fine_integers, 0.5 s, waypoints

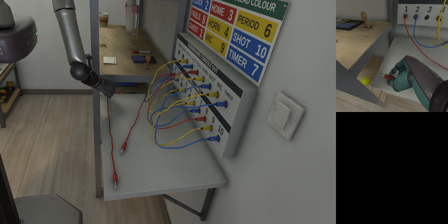R 397 294 43, 1 58 -81, 100 -4 -2, 2, tips 16 34 124, 16 57 125, 7 44 63, -10 41 57, -22 41 51. Base. Camera 350 -807 607, 28 81 -51, 96 -25 13
39744,29409,4306,-19058,-18230,-5906,159,1570,3393,12373,1595,5686,12527,679,4418,6323,-995,4149,5661,-2161,4115,5144,0,0,0

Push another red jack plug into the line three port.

40422,26507,13654,-21185,-14184,-6342,0,1675,4803,11973,1896,4179,12025,678,4455,6246,-1019,4324,5534,-2140,4153,5101,16,-1,-1
